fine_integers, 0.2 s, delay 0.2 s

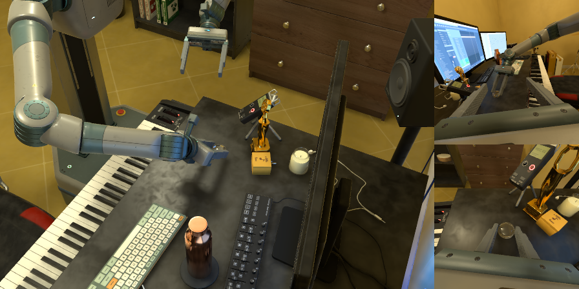R 679 -216 23, 19 72 -67, 97 -26 0, 48. L 544 -69 185, 33 -92 -21, -94 -34 0, 110. Camera 1095 -1058 1087, -30 60 -74, 89 46 1
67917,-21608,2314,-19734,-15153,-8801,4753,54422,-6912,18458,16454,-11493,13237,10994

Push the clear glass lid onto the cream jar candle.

70252,-22318,7075,-19848,-15020,-8861,3758,54456,-6902,18458,16448,-11500,13258,10993
